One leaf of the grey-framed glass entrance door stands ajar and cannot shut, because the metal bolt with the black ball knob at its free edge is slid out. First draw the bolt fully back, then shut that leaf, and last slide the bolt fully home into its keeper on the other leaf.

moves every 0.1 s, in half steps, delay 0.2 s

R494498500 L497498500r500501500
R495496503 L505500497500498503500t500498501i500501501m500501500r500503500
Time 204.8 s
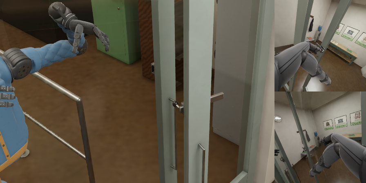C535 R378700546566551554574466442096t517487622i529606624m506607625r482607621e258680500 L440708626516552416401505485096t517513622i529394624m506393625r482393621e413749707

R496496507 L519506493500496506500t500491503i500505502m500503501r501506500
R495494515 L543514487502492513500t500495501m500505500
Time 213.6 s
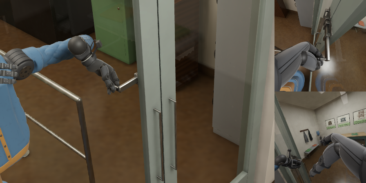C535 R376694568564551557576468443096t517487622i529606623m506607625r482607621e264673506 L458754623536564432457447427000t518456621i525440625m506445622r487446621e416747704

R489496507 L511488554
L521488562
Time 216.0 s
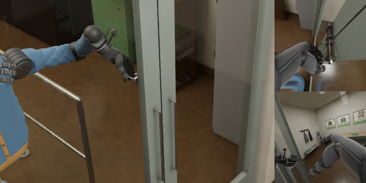C535 R374693569564551557576467443096t517487622i529606624m506607625r482607621e266673506 L472751643537565433458448426040t517482623i526424624m506426624r485425621e411756706

L470454545i500498500e486486517
L468450546e484484518
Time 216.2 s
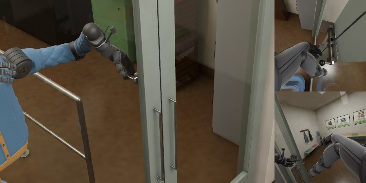C535 R375693569564551557576467443096t517487622i529606623m506607625r482607621e266673506 L469747647537565433458448426061t517492623i527415624m506415624r484416621e409755708

L470452545e486482517
L475458539e483478520
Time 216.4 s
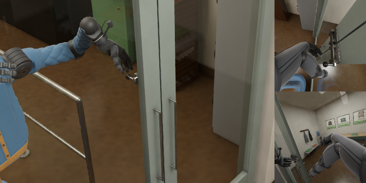C535 R374693569564551557576467444096t517487622i529606623m506607625r482607621e266673506 L466742652537565433458448426062t517493623i527414624m506414625r484414621e408754709

L481468528e484478518
L487478518e488484514
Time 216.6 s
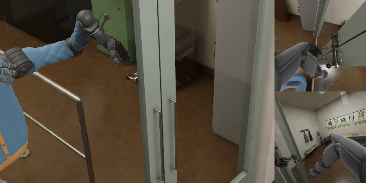C535 R374693569564551557576467444096t517487622i529606623m506607625r482607621e266673506 L464738656537565433458448426062t517493623i527414624m506414625r484414621e406751712

R496498499 L492488509e495494506
Le497498503
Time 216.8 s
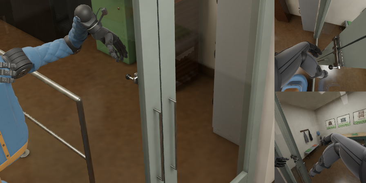C535 R374693569564551557576467444096t517487622i529606623m506607625r482607621e266673506 L463735659537565433458448426062t517493623i527414624m506414625r484414621e404750713

hold
L494496500
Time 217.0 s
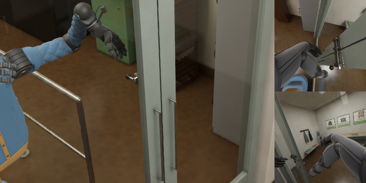C535 R374693569564551557576467444096t517487622i529606623m506607625r482607621e265673506 L463735659537565433458448426062t517493623i527414624m506414625r484414621e404749713

L494496500
hold
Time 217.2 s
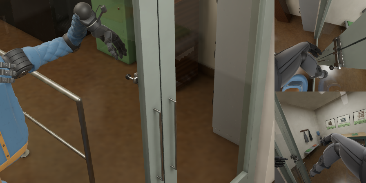C535 R374693569564551557576467444096t517487622i529606624m506607625r482607621e265673506 L462735659537565433458448426062t517493623i527414624m506414625r484414621e404749713

hold
hold
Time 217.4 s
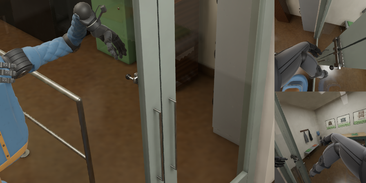C535 R374693569564551557576467443096t517487622i529606624m506607625r482607621e265673506 L462735659537565433458448426062t517493623i527414624m506414625r484414621e404749713

hold
hold
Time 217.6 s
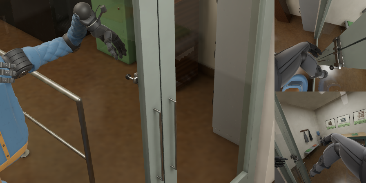C535 R374693569564551557576467443096t517487622i529606624m506607625r482607621e265673506 L462735659537565433458448426062t517493623i527414624m506414625r484414621e404749713

hold
hold
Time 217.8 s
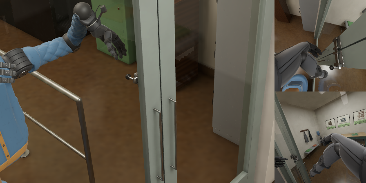C535 R374693569564551557576467443096t517487622i529606623m506607625r482607621e265673506 L462735659537565433458448426062t517493623i527414624m506414625r484414621e404749713

hold
hold
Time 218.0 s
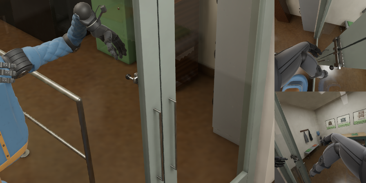C535 R374693569564551557576467443096t517487622i529606623m506607625r482607621e265673506 L462735659537565433458448426062t517493623i527414624m506414625r484414621e404749713

done
